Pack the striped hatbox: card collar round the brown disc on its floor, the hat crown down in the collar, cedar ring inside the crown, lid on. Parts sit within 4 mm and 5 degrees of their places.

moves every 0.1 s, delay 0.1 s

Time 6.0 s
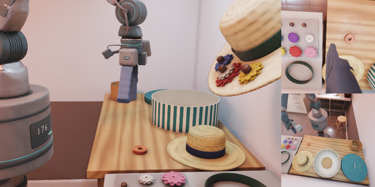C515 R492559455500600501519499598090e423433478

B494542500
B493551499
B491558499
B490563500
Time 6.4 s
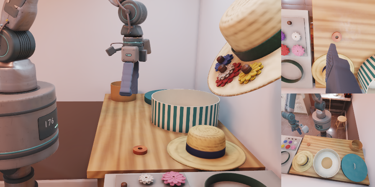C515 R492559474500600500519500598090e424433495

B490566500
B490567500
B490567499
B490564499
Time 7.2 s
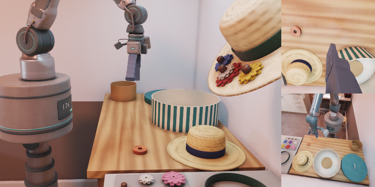C515 R494559528500600500519500598090e425433549

B496526500
B498515500
hold
hold
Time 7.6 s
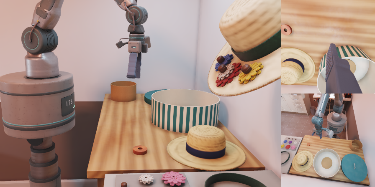C515 R494559538500600500519500598090e426433561

hold
hold
hold
R492505526500503500494
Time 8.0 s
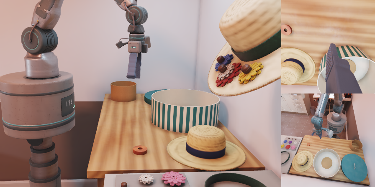C515 R494559537500600500519500598090e426433561

R485511551500507500487
R482513564500508500500
R482512564500508499490
R482513562500508500500
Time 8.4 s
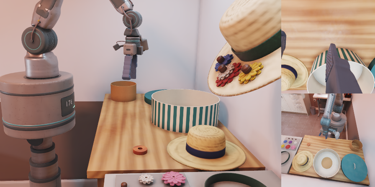C515 R489564557499600500528500596073e424431568

R482513562501507500494
R482513562501507500500
R482513562501508500493
R482513562501508500500
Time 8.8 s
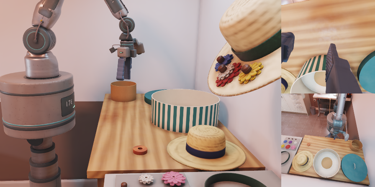C515 R481570584500600499539501592061e423430579

R483513562501508499494
R482513562501508499500
R482513562502508500493
R482513562502507500500
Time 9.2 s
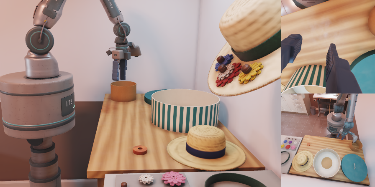C515 R474576610500600498550501587048e424432592

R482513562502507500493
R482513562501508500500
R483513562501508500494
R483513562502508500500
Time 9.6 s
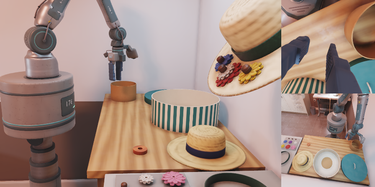C515 R467582636500600498559501580034e425436607

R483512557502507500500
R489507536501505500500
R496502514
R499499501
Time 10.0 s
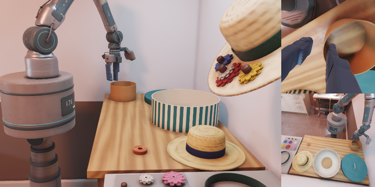C515 R461587656500600498566501575032e424442621

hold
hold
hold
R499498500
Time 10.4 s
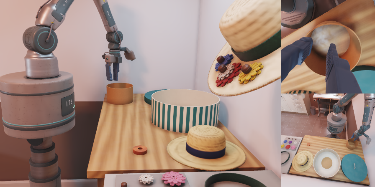C515 R461587656500600499566501575032e424442621

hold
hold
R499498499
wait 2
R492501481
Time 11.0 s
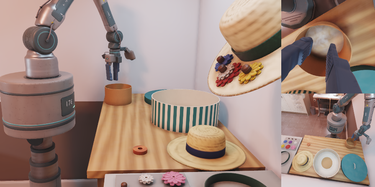C515 R461586656500600499566501575032e424442620

R486504462
R483506453
R485509458
R489522473
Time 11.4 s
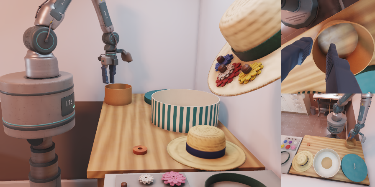C515 R456589641500600500566500575032e424439615

R494533488500500500483
R496530495
R497518496
R497507497
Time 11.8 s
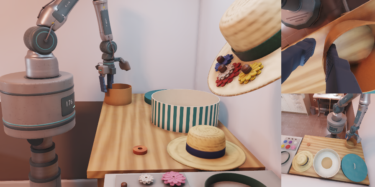C515 R454601636500600500566500575017e431445618

hold
hold
R499499500500500500485
hold
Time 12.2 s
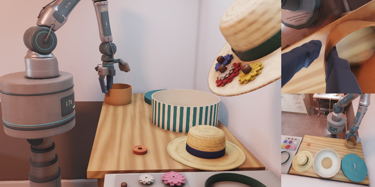C515 R454602635500600500566500575003e433446619

hold
R500498499
hold
hold
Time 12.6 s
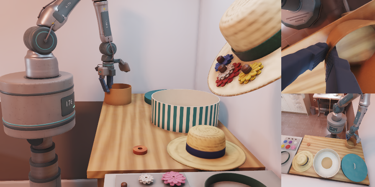C515 R454602635500600500566500575003e433446619

hold
R499476500
R499453499
R500441496
R505444493
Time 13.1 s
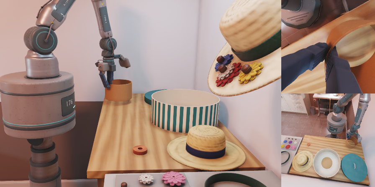C515 R454593635500600500566500575003e426440614

R514449487
R522455480
R530466472
R536477466
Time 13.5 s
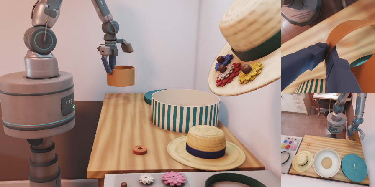C515 R460571630500600501566500575003e413429599

R540488463
R541495462
R541499461
R541499461
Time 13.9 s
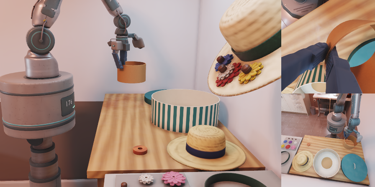C515 R476565615499600501566500575003e418429592

R541500461
R541500462
R541500462
R541499461
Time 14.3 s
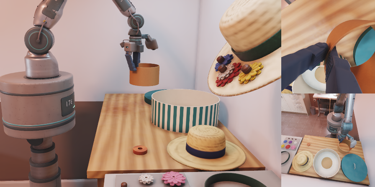C515 R494565599499600501566500575003e428433587

R541499461
R541500462499500499500
R541500462
R541500462
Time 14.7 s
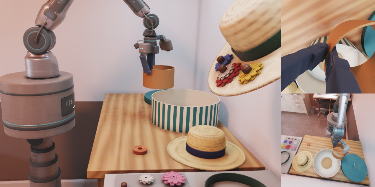C515 R512565583499600500566500575003e439440580

R541500462
R541502463
R538511465
R533523469
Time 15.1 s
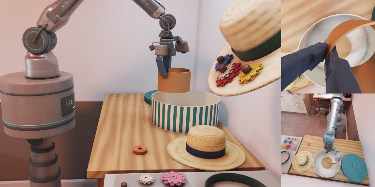C515 R530565567499600500566501575003e451449573

R522538480
R511549490
R503554497
R499551500
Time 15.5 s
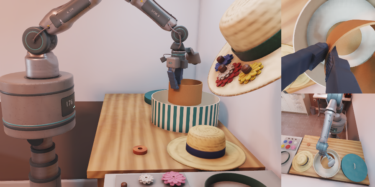C515 R541580558499600500566501575003e462463568

R498532501
R498511501
hold
hold
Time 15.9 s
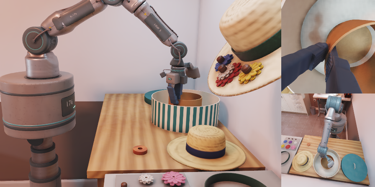C515 R541595557500600500566500575003e467471567

R498504498
R498510496
R498510496
R499507498
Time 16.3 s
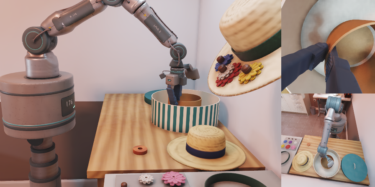C515 R541598556500600500566500575003e468472567

R499506500
R499505501
R499502500
hold
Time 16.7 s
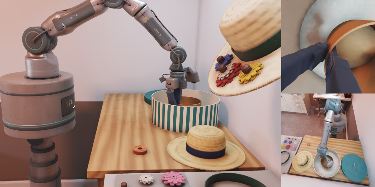C515 R541601556500600500566500575003e469474566

R499499500
hold
R499499500500500500514
hold
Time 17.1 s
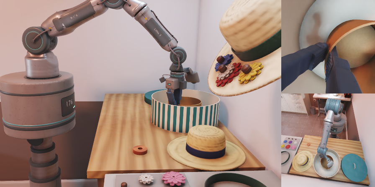C515 R541601556500600500566500575003e469474566

hold
hold
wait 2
R500482502
R501464502
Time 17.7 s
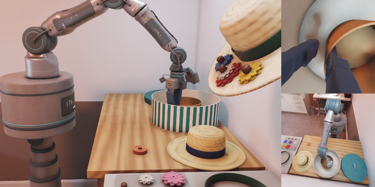C515 R541601556500600500566500575020e469474566

R498450497
R491449487500499500511
R482461471500497500500
R474479456500494500519
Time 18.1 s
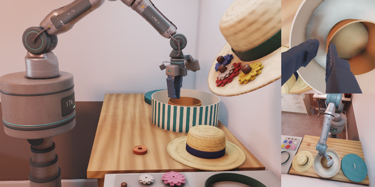C515 R540583554500600500566500575022e462463566

R469493448500493500500
R468498447500494501509
R468499448500494501500
R468499448499494500510
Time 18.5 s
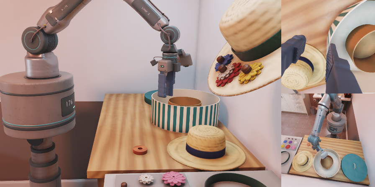C515 R528578534501600500559499581049e454456556

R468498448499494500500
R468500449499494501511
R468506450499494501500
R470514452499494500504
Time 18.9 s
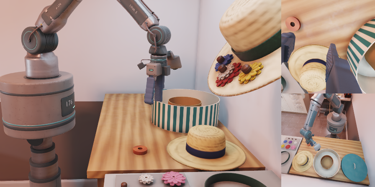C515 R515578512500600500551500586069e448454545

R475527461500495500500
R481539472
R490546484499499501500
R495546493
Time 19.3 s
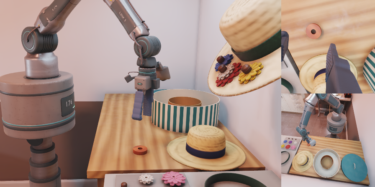C515 R504592493500600501545499590073e448462531

R498529499
hold
R499498501
hold
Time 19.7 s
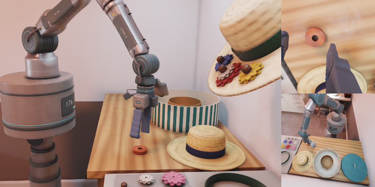C515 R503602492500600500544500590073e451467529

hold
hold
hold
R500498502
hold
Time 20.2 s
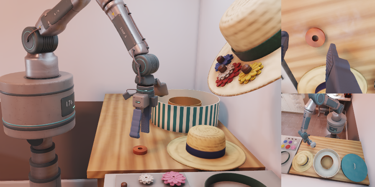C515 R503602492500600500544500590073e451467529

hold
hold
R497518499
R495535497500500500493
R495536496
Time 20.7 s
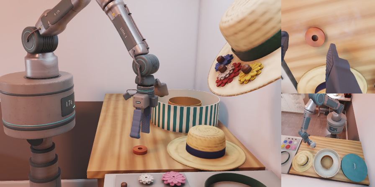C515 R503605492500600500544500590073e452469528

R496524497499500499492
R497513498499500499500
R498508499
hold
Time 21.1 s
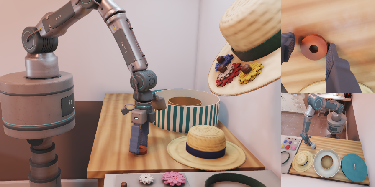C515 R501617490500600500544500590064e455477525

R499500501
R499499501500500500479
hold
hold
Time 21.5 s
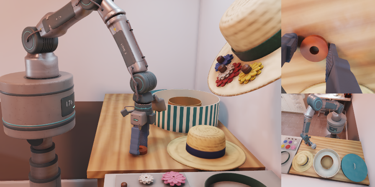C515 R502618490500600500544500590052e455478524

hold
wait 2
R495484509
R491472518
R485476532
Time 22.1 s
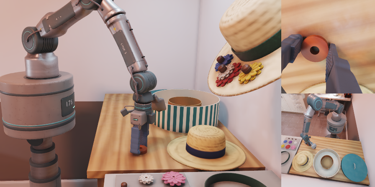C515 R501617491500600500544500590051e454476525

R479491543
R477498548
R476498548
R476498548
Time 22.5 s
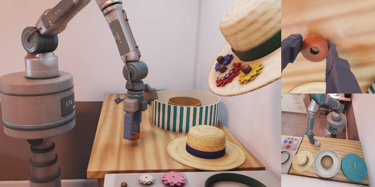C515 R493611507500600499544501590051e452464534

R476498548
R476499548
R478500546
R483509536
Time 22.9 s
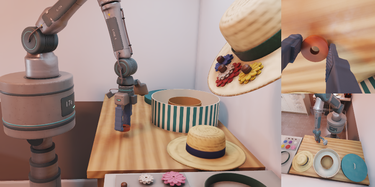C515 R483611527500600499544501590051e451458544

R488518524
R493518512
R497511504
R499504501
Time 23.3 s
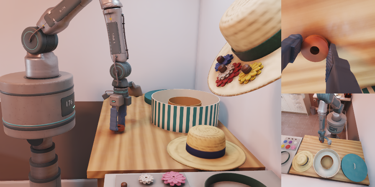C515 R478617538500600500544501590051e455460548

hold
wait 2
R499499500500500500514
hold
hold
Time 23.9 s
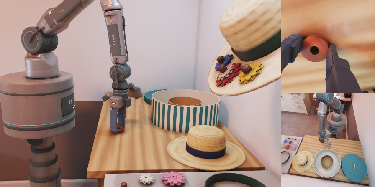C515 R478618538500600500544500590051e456461548

hold
hold
hold
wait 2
R500488502
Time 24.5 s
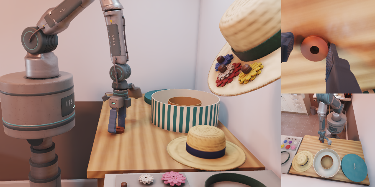C515 R478618538500600500544500590065e456461548

R501475504
R501458504
R502446500500501500495
R509443492501503499500
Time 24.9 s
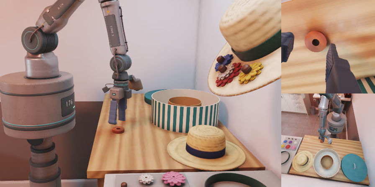C515 R478602539500600500545500590065e446449552

R519450482502507497484
R532468471504513495500
R541485462505517493488
R546496458505519492500
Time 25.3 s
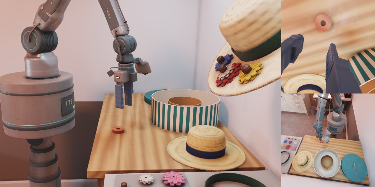C515 R491588528507600504559492581038e439444549

R546499458505519492488
R546499458505519492500
R546499458504519491489
R546499458504519491500
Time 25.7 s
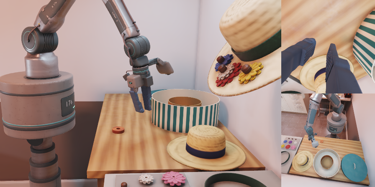C515 R509587512518598508575481563022e443451541

R546499458504519491491
R546499457504519491500
R545500459505519491495
R535504468505519491500
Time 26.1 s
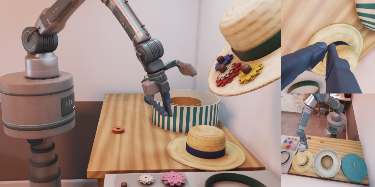C515 R528587494532594508587468538000e448462532

R523508479504519492500
R512511490503518492500
R504513497503516492500
R500509500502510495500
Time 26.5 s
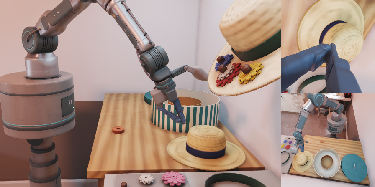C515 R538591486544590505589456512000e451470526

R499503500500504498500
R499499501
hold
hold
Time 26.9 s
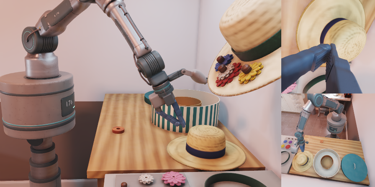C515 R538593486547588503588453506000e451471526

hold
R499522502
R498545503
R498555503
R498546502
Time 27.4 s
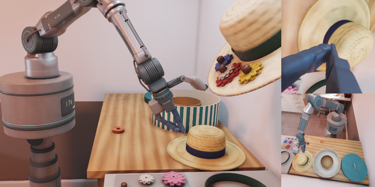C515 R538603486547588503588453506000e454477524

R498531501
R496518501
R486507500
R472503500
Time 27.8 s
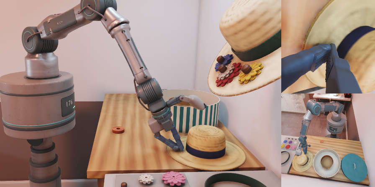C515 R537617486547588503588453506000e458487521

R457503499
R448503499
R443503500501500502500
R443503500
